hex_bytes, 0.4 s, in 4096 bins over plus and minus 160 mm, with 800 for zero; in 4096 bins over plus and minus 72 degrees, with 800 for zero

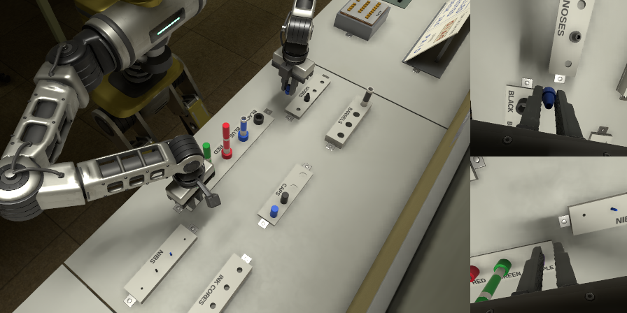R -98 799 390, 0 100 1, -61 0 -79, 16. L 160 795 758, 0 100 1, 75 0 -66, 18. Base. Camera 906, 0 84 54, 100 0 0

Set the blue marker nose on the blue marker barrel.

859C35945800800800DB254376B7817F57FF621DE6800800800
